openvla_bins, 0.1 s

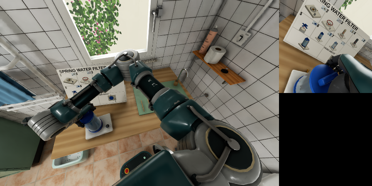R -292 128 503, -1 60 80, -1 -80 60, 79, tips 15 0 125, 21 94 125, 3 94 125, -13 89 122, -27 91 109. Base. Head -31 53. Camera 658, 0 -60 -80

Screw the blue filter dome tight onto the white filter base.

127 128 128 128 150 157 172 127 124 128 129 131 128 128 130 128 128 128 128 128 128 128 128 128 128 128 128
